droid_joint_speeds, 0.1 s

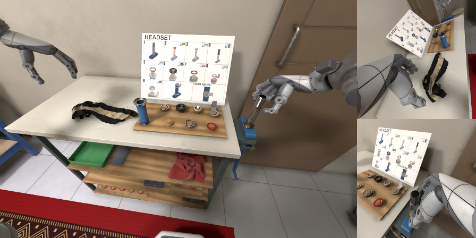R joints 59 93 -46 134 90 -46 63, 547 -241 108, -8 48 -87, 98 17 0, 33, tips 14 17 124, 16 84 125, 7 47 81, -11 44 71. L joints 52 96 -24 98 121 -81 -26, 554 481 177, 0 0 -100, -64 77 0, 81, tips 11 -2 134, 25 -100 136, 7 -100 135, -11 -100 131. Torso joints 481. Base. Head 5 42. Camera 137 8 390, 74 7 -67, 9 -100 0

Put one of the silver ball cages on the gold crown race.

[0.94, -0.31, -0.18, -0.02, 0.00, -0.81, 0.42, 0.69, 0.000, 0.000, 0.000, 0.000, 0.000, 0.000, 0.000, 0.000, 0.000, 0.000, 0.000, 0.000, -0.02, 0.00, 0.00, 0.00, 0.00, 0.02, -0.01, 0.22, 0.000, 0.000, 0.000, 0.000, 0.000, 0.000, 0.000, 0.000, 0.000, 0.000, 0.000, 0.000, 0.006, 0.000, 0.000, 0.00, 0.00, 0.00]
